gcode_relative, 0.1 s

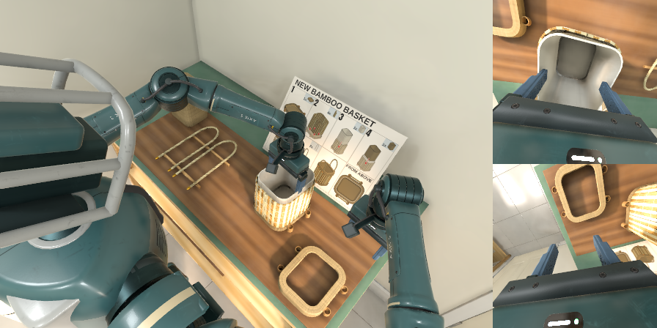R 477 -331 235, -1 1 -100, 8 100 0, 68. L 523 -57 175, 1 0 -100, 8 100 0, 100. Base. Camera 73 -358 901, 43 45 -78, 72 -70 0

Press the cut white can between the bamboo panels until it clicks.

T2 G91 G1 X0.0 Y1.0 Z6.0 A0.0 B0.0 C0.0 S102.7
